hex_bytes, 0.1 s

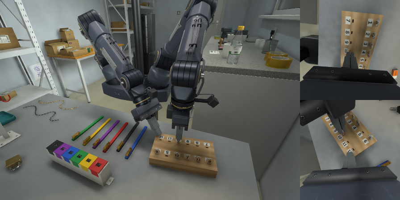R 18 381 412, 42 81 -41, -70 0 -72, 0. L 91 358 369, 0 100 1, -25 1 -97, 1. Camera 430, -2 50 87, 100 3 0

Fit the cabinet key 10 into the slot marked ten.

800800800800800800FD8800801817800800800FFB
